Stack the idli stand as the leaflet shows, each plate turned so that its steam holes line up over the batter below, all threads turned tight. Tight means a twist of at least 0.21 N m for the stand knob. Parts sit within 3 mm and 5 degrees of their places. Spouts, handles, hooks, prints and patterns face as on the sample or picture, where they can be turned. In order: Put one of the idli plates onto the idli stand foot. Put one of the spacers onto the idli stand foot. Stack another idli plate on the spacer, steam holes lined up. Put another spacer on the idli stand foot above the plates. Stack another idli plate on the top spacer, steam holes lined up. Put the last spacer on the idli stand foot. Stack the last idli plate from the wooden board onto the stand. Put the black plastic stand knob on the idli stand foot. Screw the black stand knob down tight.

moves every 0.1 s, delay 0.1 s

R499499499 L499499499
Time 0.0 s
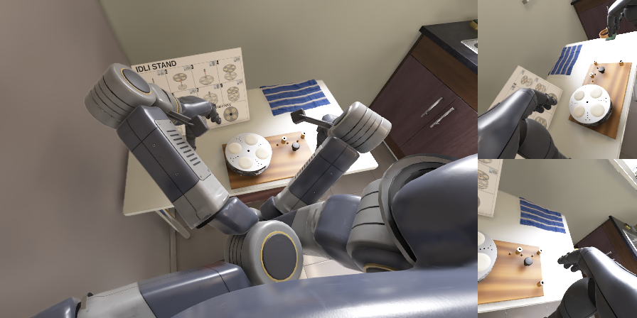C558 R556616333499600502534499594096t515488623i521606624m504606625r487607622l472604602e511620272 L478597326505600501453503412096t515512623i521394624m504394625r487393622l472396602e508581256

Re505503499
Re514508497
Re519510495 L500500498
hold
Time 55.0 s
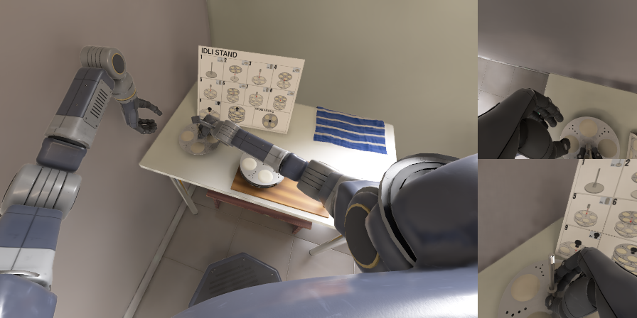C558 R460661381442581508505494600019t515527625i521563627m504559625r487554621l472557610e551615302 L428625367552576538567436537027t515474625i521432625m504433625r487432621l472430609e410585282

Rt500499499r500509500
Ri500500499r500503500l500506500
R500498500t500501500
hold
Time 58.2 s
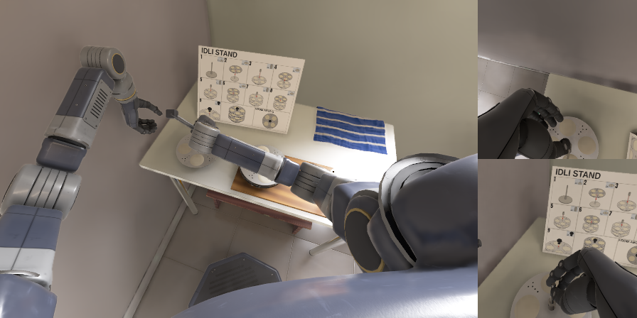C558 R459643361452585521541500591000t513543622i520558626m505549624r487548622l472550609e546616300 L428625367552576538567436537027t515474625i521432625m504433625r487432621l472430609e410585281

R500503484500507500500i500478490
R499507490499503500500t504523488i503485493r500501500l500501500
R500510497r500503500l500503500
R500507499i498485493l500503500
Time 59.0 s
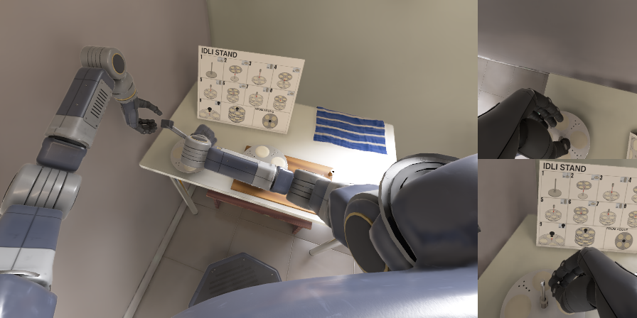C558 R458646357453585525547500588001t515543621i521558624m504558624r488558622l471561609e544618298 L428625367552576538567436537027t515474625i521432625m504433625r487432621l472430609e410585282

Rm500510501r500509500
Rr499506500l501504500
hold
Rr500502500
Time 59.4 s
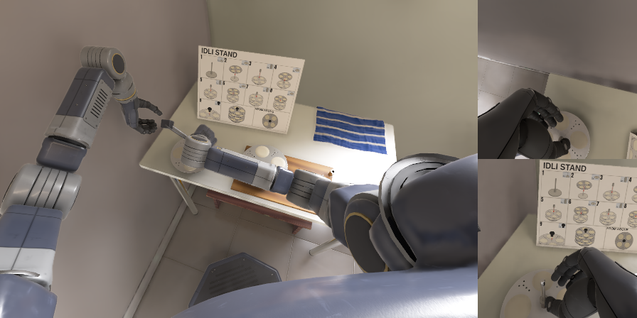C558 R458646357453585525547500588026t515526624i521567625m504568625r487567622l473570609e544618298 L428625367552576538567436537027t515474625i521432625m504433625r487432621l472430609e410585282

hold
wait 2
R500499499e501495508
Re505488517
Re507482523
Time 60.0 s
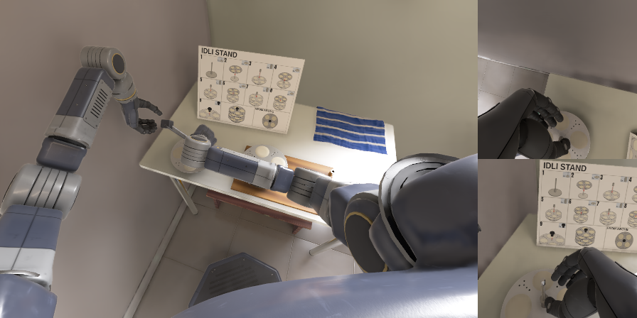C558 R458646357453585525547500588026t515526624i521567625m504568625r488568622l473570609e545616301 L428625367552576538567436537027t515474625i521432625m504433625r487432621l472430609e410585282

Re506479525
Re505478526
Re503476525
Re501474524
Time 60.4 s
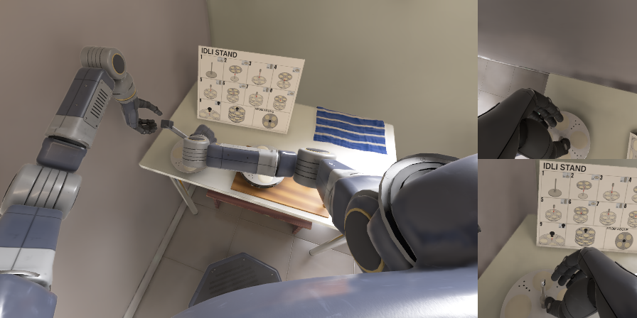C558 R458646357453585525547500588026t515526624i521567625m504568625r488568622l473570609e547607312 L428625367552576538567436537027t515474625i521432625m504433625r487432621l472430609e410585282

R501499499e500476520
Re499487511
hold
hold
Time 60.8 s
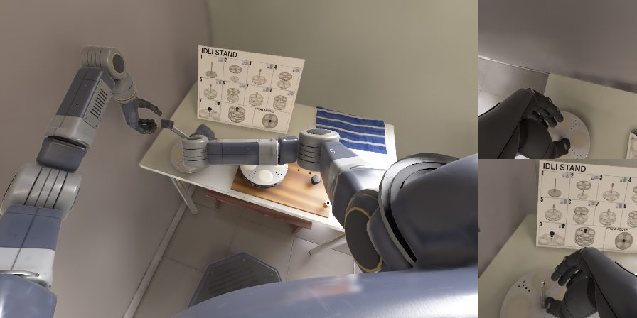C558 R459646357453585525547500588026t515526624i521567625m504568625r488568622l473570609e548600317 L428625367552576538567436537027t515474625i521432625m504433625r487432621l472430609e410585282

hold
hold
R502494498 L505500498500501500500
R506489496 L512501496500502501500
R512483493 L521502493500504501500
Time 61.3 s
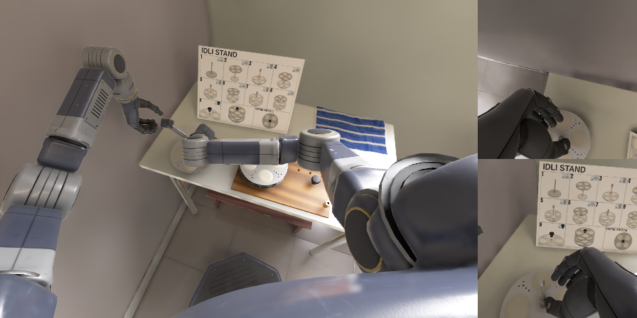C558 R460644357453585525547500588026t515526624i521567625m504568625r488568622l473570609e549600317 L431625366552577538568436536027t515474625i521432625m504433625r487432621l472430609e411586282

R519480491500501500500 L529503492500506501500
R528482490498504501500e521498498 L534504491500508501500
R535488490495507502500e526501494 L536505491500508502500
R540496492492511503500e528507488 L535504491499508502500
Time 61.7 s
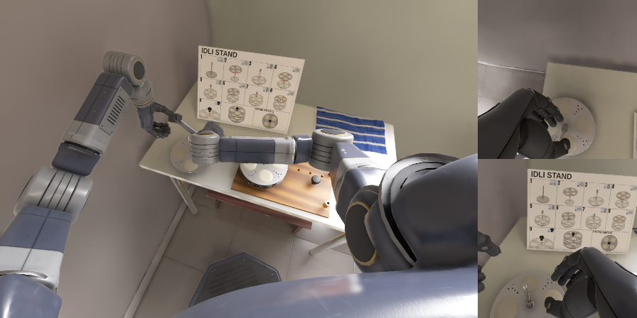C558 R471637353453585524552504585026t515526624i521567625m504568625r488568622l473570609e558600315 L444627363554578532573438529027t515474625i521432625m504433625r487432621l472430609e415589282

R543503494490514504500e528510484 L535504491499508501500
R544506496489515505500e528511481 L535505490500507501500
R544507496489515504500e527510479 L535505490500507502500
R544506495489515504500e525509478 L534505491500508502500
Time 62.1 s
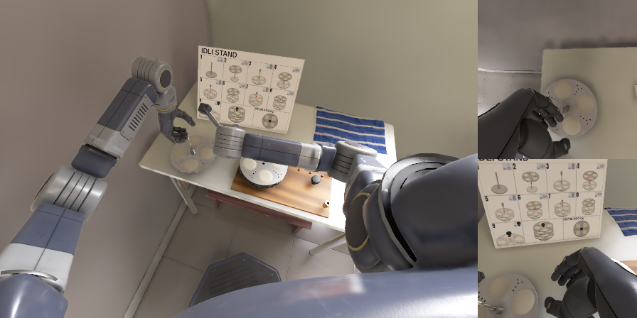C558 R490639351452585521568520570026t515526624i521567625m504568625r488568622l473570609e570605307 L460630359555579525577440521027t515474625i521432625m504433625r487432621l472430609e420591283

R544506495489515504500e524509477 L533506491500508501500
R544507495489515504500e522508476 L532510491500508501500
R543507495489515504500e520507475 L531514492500507501500
R544506495489515504500e518506475 L529518492499507501500
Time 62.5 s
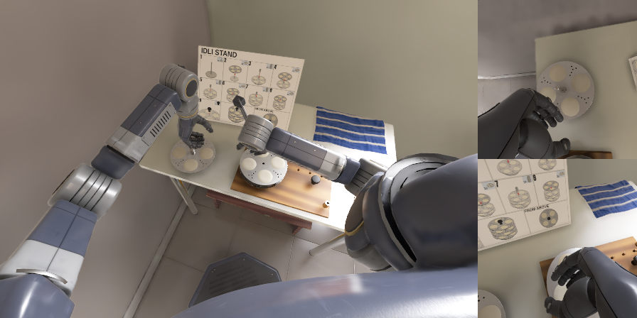C558 R509642349451585518580536548026t515526624i521567625m504568625r488568622l473570609e580609296 L474634355556581519580441512027t515474625i521432625m504433625r487432621l472430609e426593285

R544506495489515504500e516505475 L528520492499508502500
R544506496489515504500e514504477 L528520492500508502500
R543507496489515504500e512503478 L528519492500507501500
R543509495489515504500e510503479 L528519492500507501500
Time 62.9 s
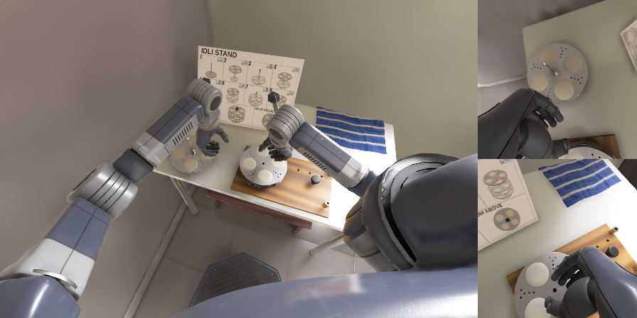C558 R528645348449585515585548522026t515526624i521567625m504568625r488568622l473570609e587611284 L486643352556582511583444503027t515474625i521432625m504433625r487432621l472430609e433595286

R542510495489515504500e508502481 L528519493500507501500
R536512496490513504500 L525517493500507501500
R528513496492511503500 L520514493500506501500
R517509497495507501500 L512509495
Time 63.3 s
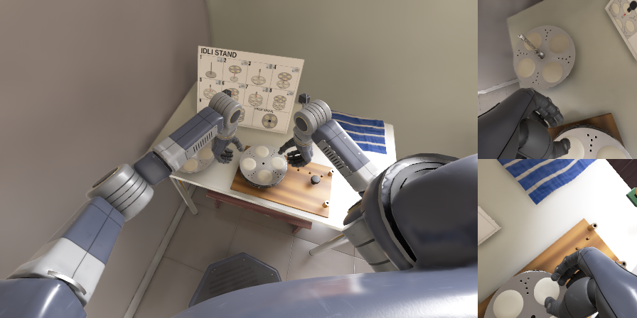C558 R544651346446583513584555498026t515526624i521567625m504568625r488568622l473570609e589612276 L497651349555583505583445495027t515474625i521432625m504433625r487432621l472430609e441595286

R507504498497503500500 L505504497500501501500
R502501499
hold
hold
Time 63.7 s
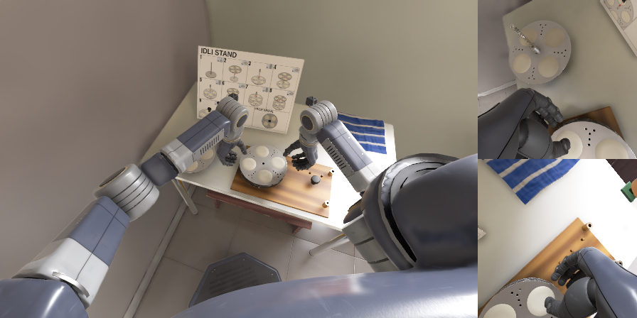C558 R546652346446584512584555494026t515526624i521567625m504568625r488568622l473570609e589612276 L499652349554584505584446494027t515474625i521432625m504433625r487432621l472430609e442595286

hold
hold
hold
R498499498 L499499499
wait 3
R499504499501501501500 L499502498501500499500
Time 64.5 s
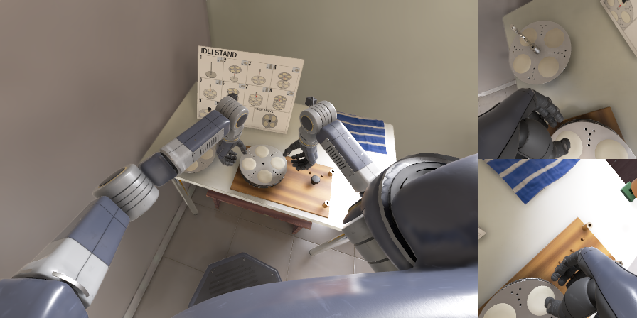C558 R546652346446584512584554494026t515526624i521567625m504568625r488568622l473570609e589613276 L499652349554584505584446494027t515474625i521432625m504433625r487432621l472430609e442595286

R498510499502502502500 L500506498502500498500
R497514499 L501510498501499498500
R496517499e497503497 L502512498
R497517499e498502498 L504512498
